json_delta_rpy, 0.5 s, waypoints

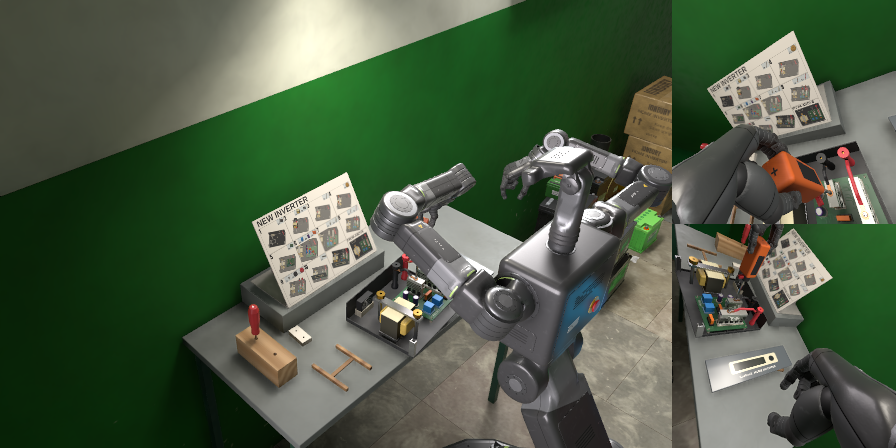R 356 -430 271, 0 0 -100, 74 67 0, 19, tips 15 23 124, 15 71 125, 6 43 74, -10 40 66, -22 39 59. L 441 -55 289, -1 -2 -100, -90 -43 2, 35, tips 15 -21 124, 24 -71 125, 6 -71 125, -10 -42 56, -22 -42 50. Base. Camera -476 1190 1375, 59 -57 -57, -70 -71 -1

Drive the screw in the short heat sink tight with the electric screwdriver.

{"right": {"position": {"x": -0.5, "y": 0.1, "z": 0.3}, "rotation": {"roll": 0.0, "pitch": -0.1, "yaw": 0.0}, "grip": 0.19, "thumb": {"thumb_x": -0.5, "thumb_y": -0.4, "thumb_z": 0.0}, "index": {"index_x": 0.1, "index_y": -0.2, "index_z": 0.0}, "middle": {"middle_x": -0.1, "middle_y": 0.3, "middle_z": -0.4}, "ring": {"ring_x": 0.0, "ring_y": 0.0, "ring_z": 0.1}, "little": {"little_x": 0.6, "little_y": 0.7, "little_z": -0.8}}, "left": {"position": {"x": -1.2, "y": -0.3, "z": -5.9}, "rotation": {"roll": 0.0, "pitch": -0.1, "yaw": -0.5}, "grip": 0.21, "thumb": {"thumb_x": 5.0, "thumb_y": -45.6, "thumb_z": -20.2}, "index": {"index_x": -2.3, "index_y": 24.2, "index_z": -8.2}, "middle": {"middle_x": -1.0, "middle_y": 23.0, "middle_z": -9.9}, "ring": {"ring_x": -0.5, "ring_y": 0.5, "ring_z": 0.6}, "little": {"little_x": 0.5, "little_y": 0.4, "little_z": 0.2}}}
